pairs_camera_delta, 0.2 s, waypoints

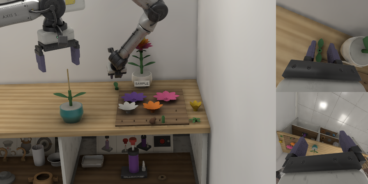R -233 -85 1336, 3 92 39, -86 23 -46, 94. L -117 -93 2390, -11 38 92, 98 -11 17, 36. Base. Camera 927, -3 -92 -39

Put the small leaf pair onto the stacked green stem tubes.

R: position x=+0 y=+0 z=+0 | L: position x=+1 y=+15 z=+6
